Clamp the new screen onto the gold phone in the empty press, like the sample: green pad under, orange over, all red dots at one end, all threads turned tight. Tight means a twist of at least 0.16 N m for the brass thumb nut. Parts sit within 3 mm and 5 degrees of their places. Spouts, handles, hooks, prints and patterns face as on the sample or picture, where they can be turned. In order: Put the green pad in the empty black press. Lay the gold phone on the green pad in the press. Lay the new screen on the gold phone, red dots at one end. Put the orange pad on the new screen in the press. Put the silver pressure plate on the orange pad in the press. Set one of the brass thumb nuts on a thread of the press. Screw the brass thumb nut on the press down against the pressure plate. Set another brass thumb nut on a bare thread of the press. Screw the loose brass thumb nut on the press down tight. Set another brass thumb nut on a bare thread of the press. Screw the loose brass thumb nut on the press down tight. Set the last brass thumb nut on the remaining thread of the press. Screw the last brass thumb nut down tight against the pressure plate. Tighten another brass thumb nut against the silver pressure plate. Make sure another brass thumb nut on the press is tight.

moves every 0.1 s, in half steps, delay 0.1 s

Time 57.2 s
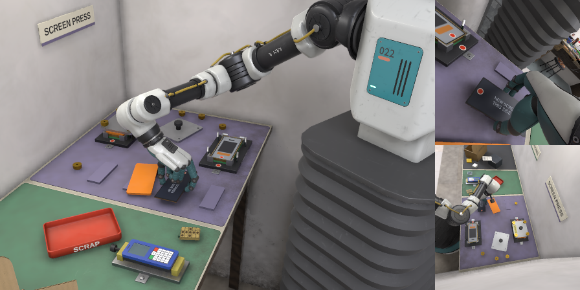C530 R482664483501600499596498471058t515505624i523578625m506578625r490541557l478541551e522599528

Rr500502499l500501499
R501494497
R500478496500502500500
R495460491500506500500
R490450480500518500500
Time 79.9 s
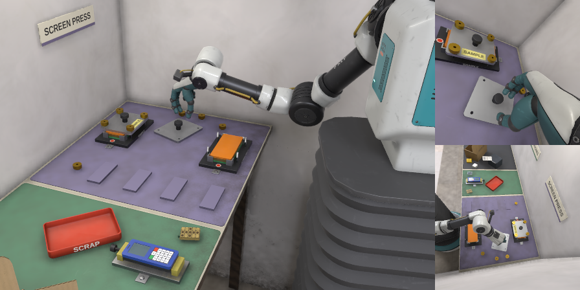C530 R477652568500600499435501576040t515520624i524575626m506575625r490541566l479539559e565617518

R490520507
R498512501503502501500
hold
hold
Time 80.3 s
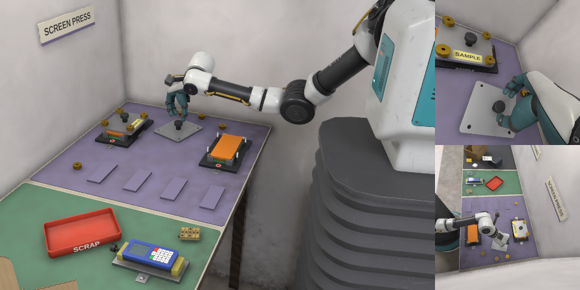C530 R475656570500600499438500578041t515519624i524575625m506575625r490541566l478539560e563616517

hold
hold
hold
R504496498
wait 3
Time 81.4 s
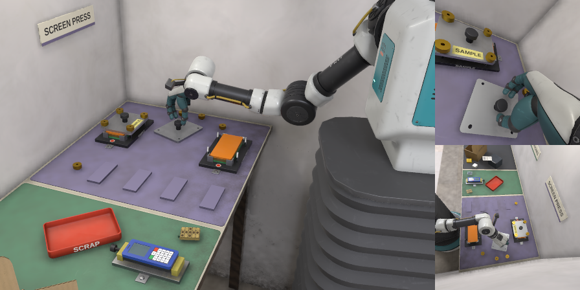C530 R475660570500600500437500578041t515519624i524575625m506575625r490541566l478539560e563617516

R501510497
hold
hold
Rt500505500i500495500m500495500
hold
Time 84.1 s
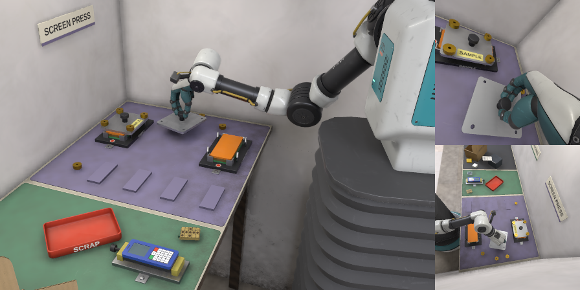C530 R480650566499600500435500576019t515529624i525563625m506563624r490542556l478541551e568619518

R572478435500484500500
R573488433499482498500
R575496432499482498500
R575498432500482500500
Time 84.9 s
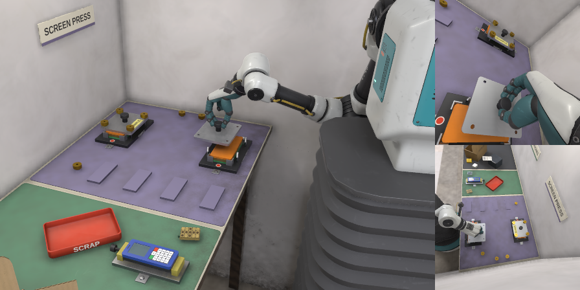C530 R510647539500600501418499557019t515529624i525563625m506563624r490542556l478541551e604626519

R528506472498492501500
R516510483
R507506492
Rt504527490i497485495r500501500l500501500
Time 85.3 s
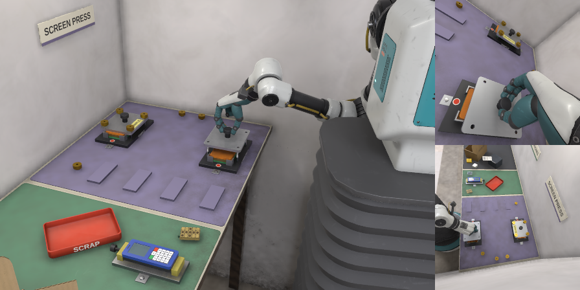C530 R516649534499600500415500553019t515529624i525563625m506563624r490542556l478541551e613626517

R497498499
hold
hold
R498500496
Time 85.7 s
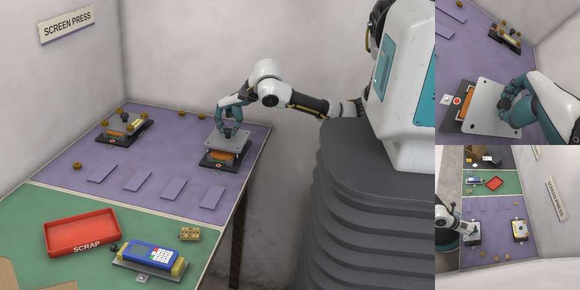C530 R516649534500600500415500553019t515529624i524563625m506563624r490543556l478542551e613626517

R498502496500502500500
R499504498
R499508498
R499508498
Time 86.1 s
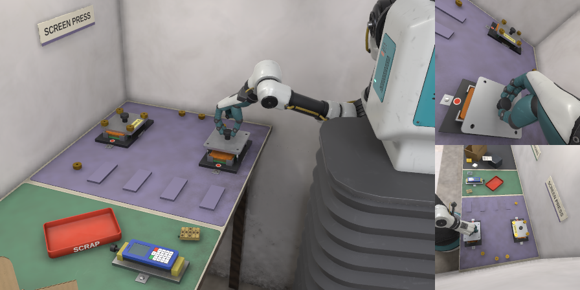C530 R516650534500600500416500554019t515529624i524563625m506563624r490543556l478542551e613626516

R501508497
R501508497
R498508496
R498508496
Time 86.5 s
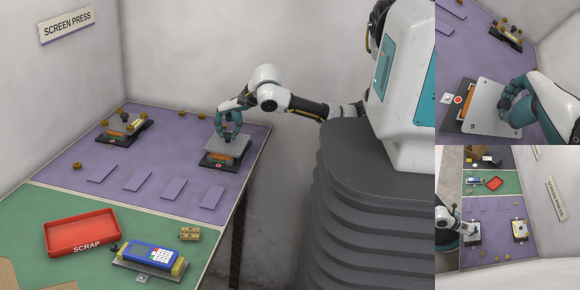C530 R516653534500600500416500554019t515529624i524563625m506563624r490543556l478542551e614627515

R499506498
R499502498
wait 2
R499500498t502514496i498492498m500494498
Rt499500500i500499500m500499500
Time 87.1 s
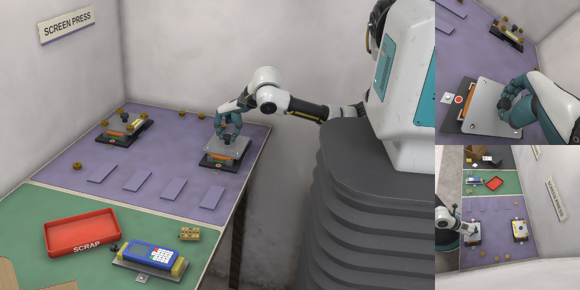C530 R516654534499600500416500554019t515529624i524563625m506563624r490543556l478542551e614627513

Rt500498500i500502500m500502500
Rt500496500i500504500m500504500
Rt500493500i500510500m500509500r500499502l500499501
Rt500493500i500509500m500509500r500497503l501498505
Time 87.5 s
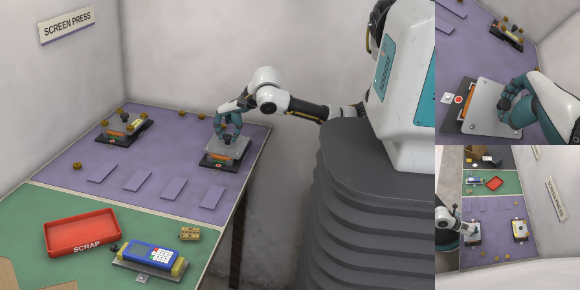C530 R516655534500600500416500554027t515525624i524566625m506567625r490543556l478542551e614627513

Rt500496500i500506500m500505500r500498506l500499503
Ri500501500r500499504l501498505
Rl501499504
Rr500500502
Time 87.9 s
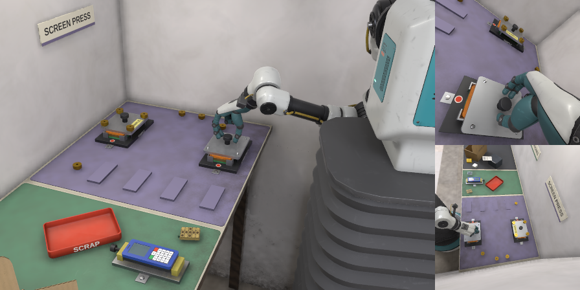C530 R516655534500600500416500554039t515520624i524574626m506573625r490540561l478540555e614627513

Rr500500502
Rr500500502l500500502
Rr500500502
Rr500500502
hold
Rr500500501
R496498497
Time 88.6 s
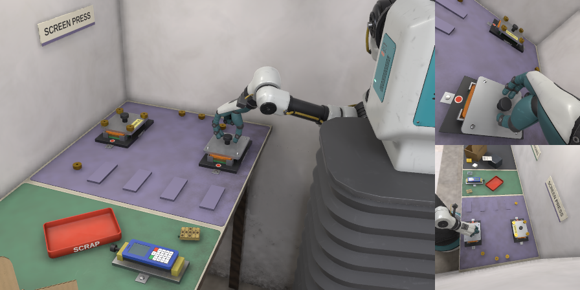C530 R516655534499600500416500554039t515520624i524573626m506573625r490540565l478539560e614627513

hold
R499498498
hold
R499494498
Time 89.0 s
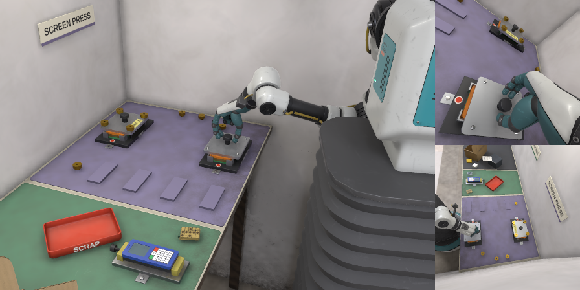C530 R515655534500600500416500554039t515520624i524573626m506573625r490540566l479539560e613628513

R497478499
R495460507502502499500t500494501i499507500m500507501
R477458534502506499500t500490501i499510500m500510501
R459466564499510498500t500491500
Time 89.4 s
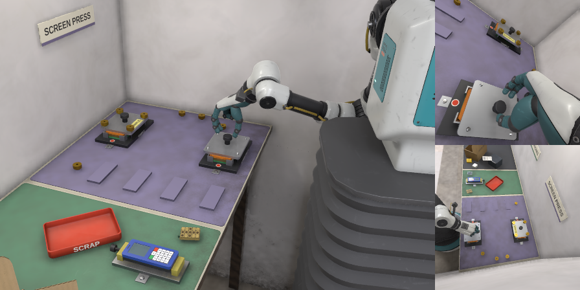C530 R513648538500600501417499556049t515515625i524579626m506579626r490540566l479539560e610625519

R448478581499512498500
R445488589500514500500
R443492590501514502500
R443494590501514502500
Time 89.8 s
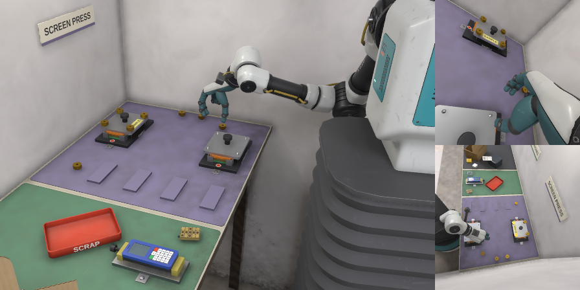C530 R502646557500600499423501564058t515510624i523583626m506583626r490540566l479539560e598619530

R443496590503514501500
R443498590503514501500
R443500590501514502500
R445504589500514500500
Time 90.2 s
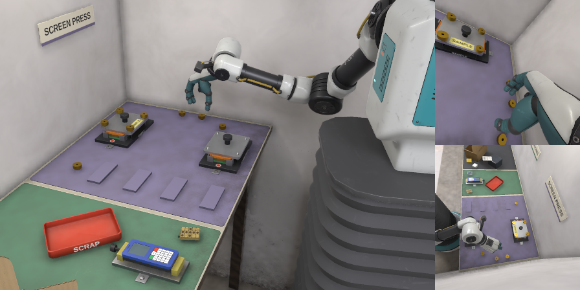C530 R489646578500600499430501572058t515510624i523583626m506583626r490540566l479539560e580614532

R449516580503512501500
R455526570503510501500
R467540553503508501500
R477548534503506501500
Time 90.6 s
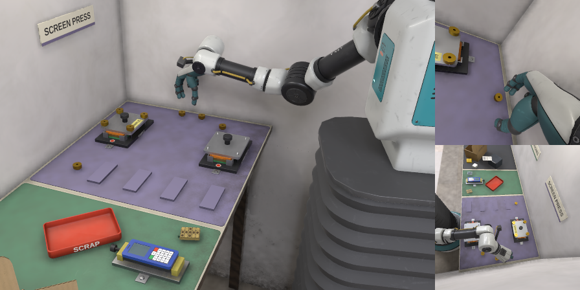C530 R479652594500600499436501577058t515510624i523583626m506583626r490540566l479539560e562606530

R488548515
R496538505
R501522497503500501500
hold
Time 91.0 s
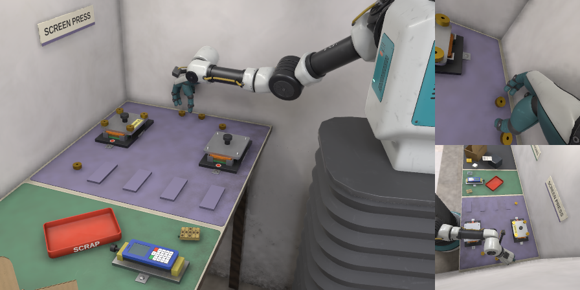C530 R478660597500600499437501578058t515510624i523583626m506583626r490540566l479539560e556603528

hold
hold
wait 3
R505494497
hold
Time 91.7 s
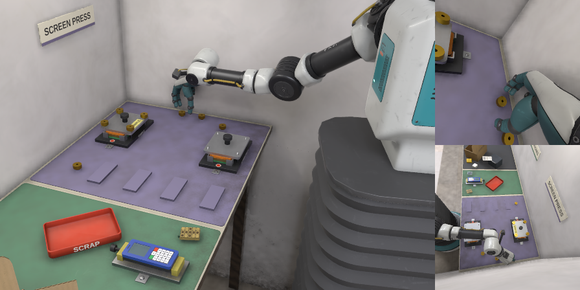C530 R478661597500600500438500578058t515510624i523583626m506583626r490540566l479539560e556604528

hold
hold
R505510493t500494500i500506500m500506500
R508524489
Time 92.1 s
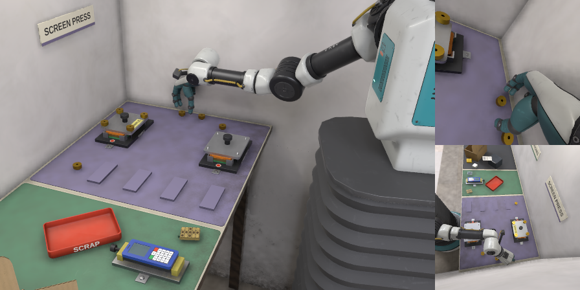C530 R478660597500600500438500578058t515510624i523583626m506583626r490540566l479539560e557604528

R508528489
R503520494
R503510496
hold
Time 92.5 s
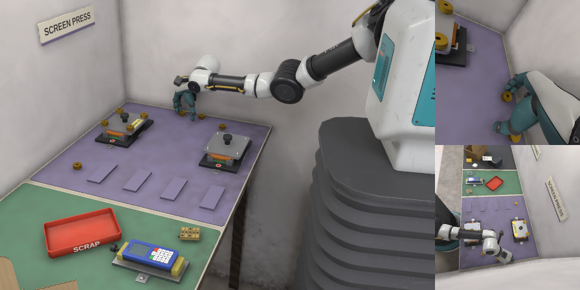C530 R479667596500600500438500578070t515504624i523589626m506589626r490540566l479539560e556605526

hold
Rt500506500i500495500m500494500
Rt500512500i500489500m500488500
Rt500512500i500489500m500488500
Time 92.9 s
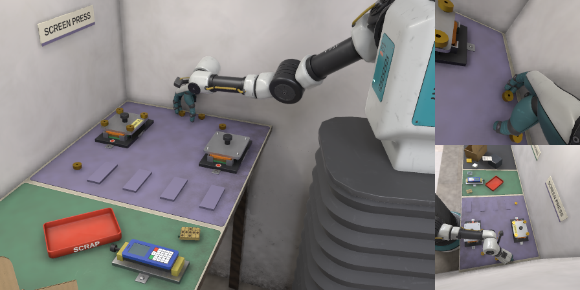C530 R479667596500600500438500578064t515507624i523586626m506586626r490540566l479539560e556605526

Rt500511500i500489500m500488500
Rt500510500m500494500
Rt500504500i500495500m500494500
Rt500503500i500495500
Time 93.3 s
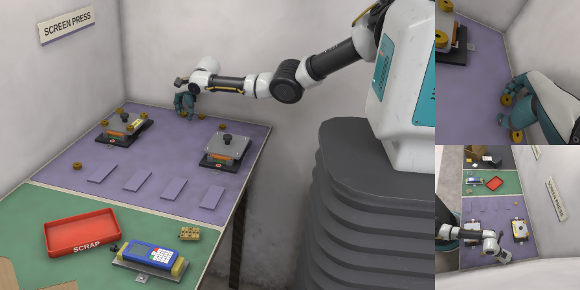C530 R479667596500600500438500578036t515522625i523573626m506572626r490540566l479539560e556605526

Ri500498499m500498499
Rt501506499i500496499m500496498r500500499l500500499
Rt500502500i500498500m500498500r500501500
Rt501506499i500496500m500496500r500500499l501500498
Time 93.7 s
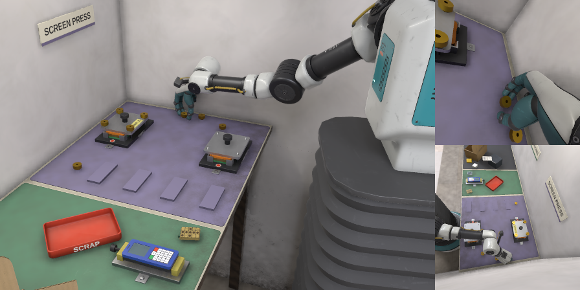C530 R479667596500600500438500578029t515525624i523569625m506568625r490540565l478539559e556605526

Rt500499500i500501500m500501500r500500501l501500500
Rm500502500
hold
hold
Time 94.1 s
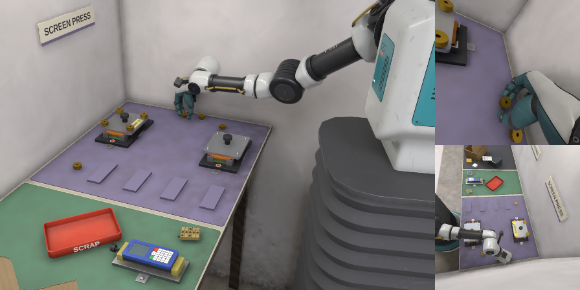C530 R479667596500600500438500578030t515525624i523570625m506570625r490540566l479539559e556605526

Rt500504500i500497500m500496500
hold
Ri500497500m500495500
Rt500503500i500497500m500495500
Rt500503500i500497500m500495500
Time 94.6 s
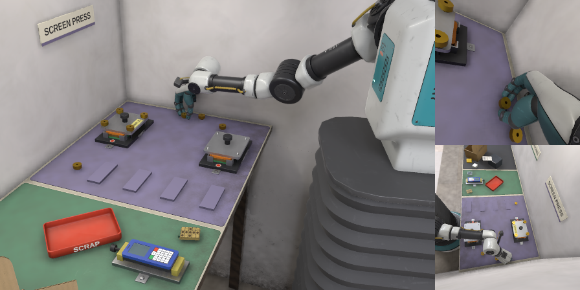C530 R479667596500600500438500578022t515529624i523566625m506565625r490540566l479539559e556605526

Rt500498500i500497500m501500500
Ri500496500
Rt500503499i500501500m500498499
Rt500509498i500498499m499495498r500500498l500500499
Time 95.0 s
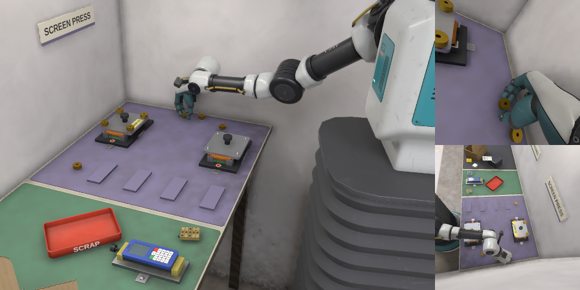C530 R479667596500600500438500578022t515527624i524564625m507564625r490540566l479539559e556605526

Rr500500497l500500497
Rt500507499
Rt501507499m500495499r500500497l501500497
Rt501509498i499497499m500494498r500500497
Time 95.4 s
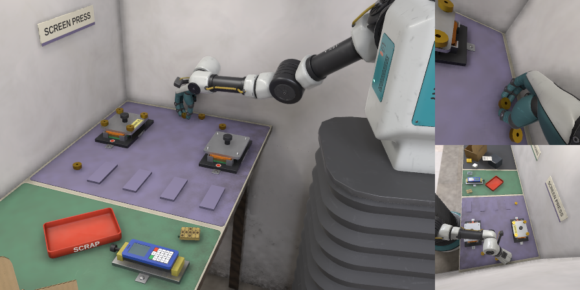C530 R479667596500600500438500578019t515529624i524564625m506563625r490540563l479539556e556605526

Rl501501498
Ri499496499r500500497l500500498
R501492497l500500498
R501476497
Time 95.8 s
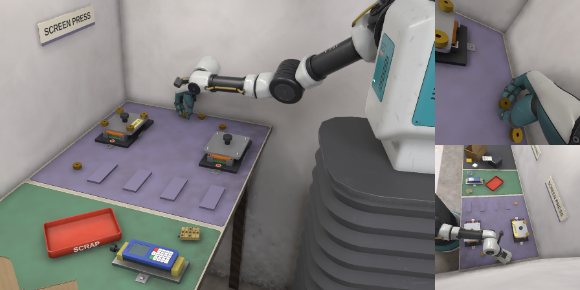C530 R479667596500600500438500578019t515530624i523564625m506562625r490540560l479540554e556605526

R503456494r500501498l500501498
R510444477500494500500
R516438458500488500500
R522446434500484500500t500510497m500494498r499501499l500501499
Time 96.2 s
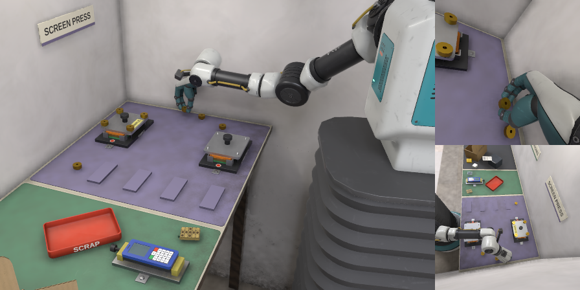C530 R480657591500600500434500575019t515529624i523564625m506562625r490541558l479541552e565610529

R529464413500478500500t500512497i500495499m500493498
R533480399499474498500t500513496m500492497r500501499
R534490397499472498500i499494499r500501499
R534496397500472500500
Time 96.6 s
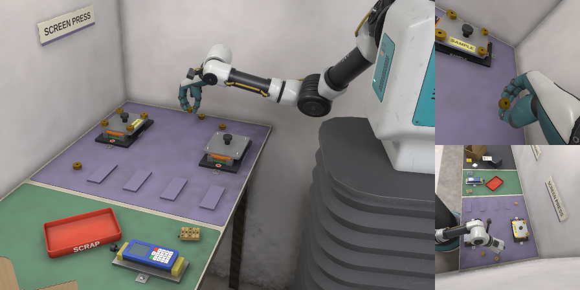C530 R487652571500600501422499562018t515530624i524564625m507562625r490542557l478542551e580618527

R534498397498472501500r500501499
R533498395497470499500
R532498396499470498500
R531500398499472498500
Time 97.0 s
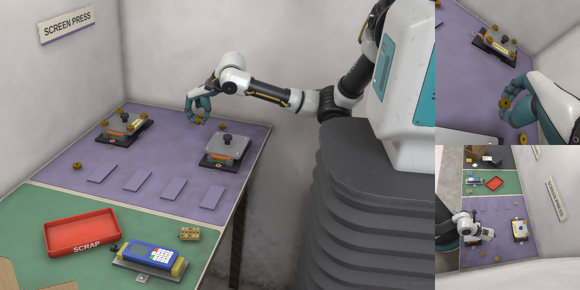C530 R493652552500600501412499547018t515530624i523563625m507562625r490543556l478542551e590622524

R530500401497474499500
R528500411498478501500
R523500427500480500500
R516506449499486498500t501512497i499495498
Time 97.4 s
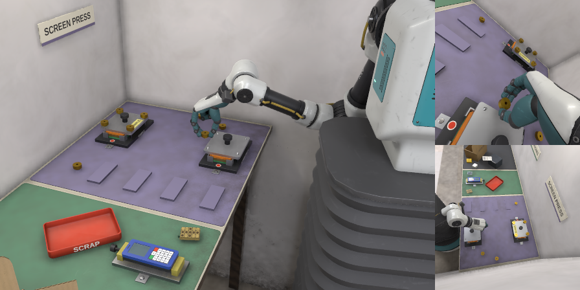C530 R499652532499600500405499530018t515530624i523563625m507562625r490543556l478542551e597628514

R508510469499492498500t501509498i500497499m499494498
R502508483500496500500
R501502493
Ri499497499
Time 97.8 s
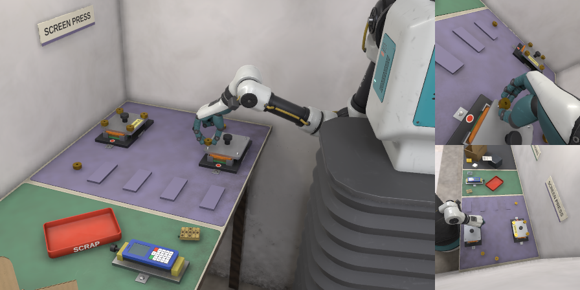C530 R501654526500600500403500524018t515530624i524564625m506562625r490543556l478542551e599631507

hold
hold
hold
R499498498
R497498499
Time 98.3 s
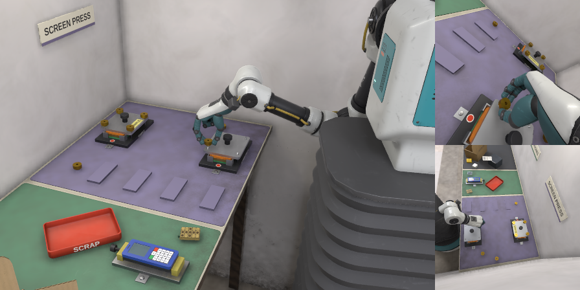C530 R501654526500600500403500524019t515530624i523564625m506562626r490543556l478542551e599631507

hold
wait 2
R501500497
R501502497
R499506498
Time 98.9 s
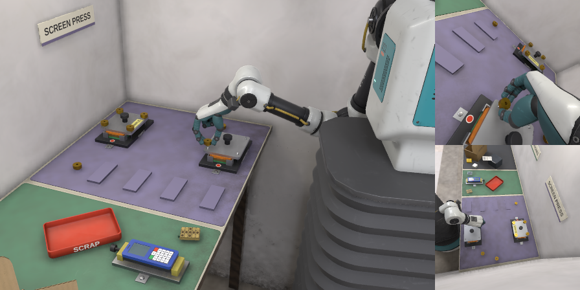C530 R501655526500600500403500524019t515530624i523564625m506562626r490543556l478542551e599631507

R499506498
R501506497
R501508497
hold
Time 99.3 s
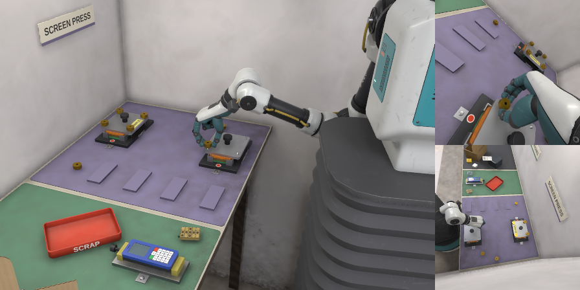C530 R501656526500600500403500524018t515529624i523563625m506562625r490543556l478542551e600631507

Rt501511497
R499498498t501513496i500496499m500494497
hold
Rt501513497
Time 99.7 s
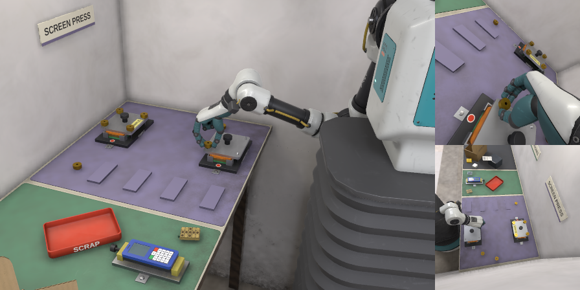C530 R501656526500600500403500524018t515529624i523563625m506561625r490543556l478542551e600631506

hold
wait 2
R498498496500542500500t501517495i499494499m500492497
R498498496500580500500t502518494i499493498
R498498496500562500500t501507498i499498499m500497499
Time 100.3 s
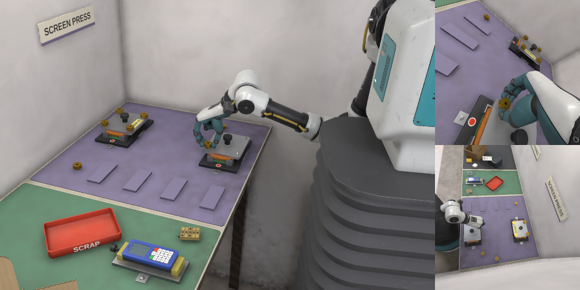C530 R501656526500600500410500544017t514530624i524563625m506561625r490543556l478542551e598632502

Rt501499500i500501500m500501500
R499498498500506500500t501496500i500504500m500503500
R499498498t501496500i500505500m500504500
Rt501497500
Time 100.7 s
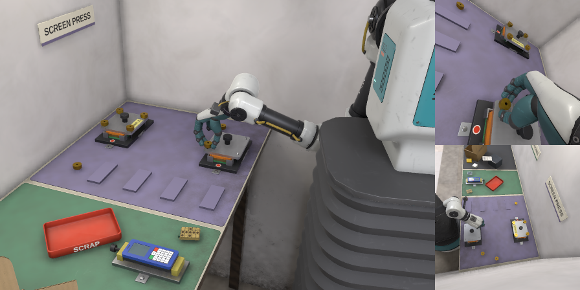C530 R501657526500600500420500560024t514526624i524566625m506564625r490543556l478542551e594634493

Ri500501500m500504500r500499502l500499501
Ri500501500r500497503l501497503
R498498496i500501501r500498506l500498505
R478498489r500499504l500499503
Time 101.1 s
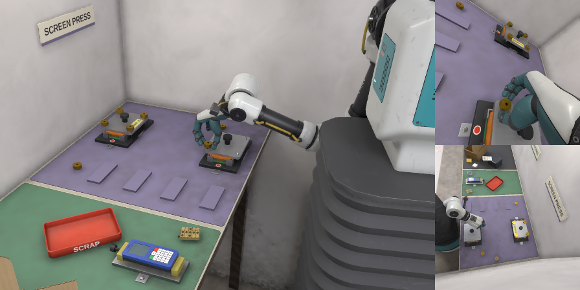C530 R501656526500600500420500560028t514525624i524568625m506568625r490540558l479539553e594634492

R459498478r500500503l500500502
R483498468r500500502l501500502
R525498469r500500502
R555498510r500500502
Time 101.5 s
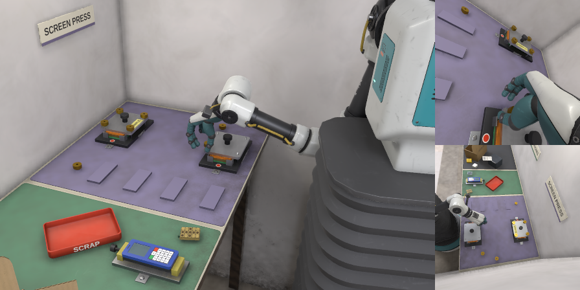C530 R497657521500600500420500560029t514524624i524569626m506568625r490540563l479539557e589633487

R561498556t501503500i500497500m501498500r500500503l500500503
R528500567t501507499i500496499m500492498r500500502l500500502
R485500546t502518495i498486496m500489496r500501499l500501499
R450496490t503527490i498484495m499486495r500500497l501500497
